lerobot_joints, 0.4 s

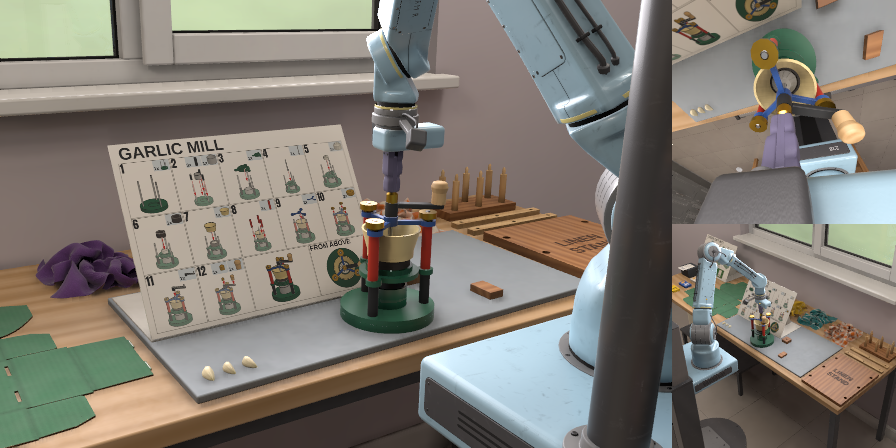R joints -45 31 -52 119 21 53 -38, 480 41 987, 2 0 -100, -8 -100 0, 0. Torso joints 533. Base. Camera -412 693 1252, 81 -50 -29, -52 -85 1
{"j1.pos": -45.2, "j2.pos": 30.9, "j3.pos": -52.1, "j4.pos": 119.3, "j5.pos": 21.2, "j6.pos": 52.8, "j7.pos": -38.0, "grip.pos": 0, "t1.pos": 533.3, "forward.pos": 0.0, "left.pos": 0.0, "turn_left.pos": 0.0}

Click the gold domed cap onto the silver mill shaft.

{"j1.pos": -44.6, "j2.pos": 31.8, "j3.pos": -51.5, "j4.pos": 119.2, "j5.pos": 21.4, "j6.pos": 53.0, "j7.pos": -38.2, "grip.pos": 0, "t1.pos": 532.0, "forward.pos": 0.0, "left.pos": 0.1, "turn_left.pos": 0.0}
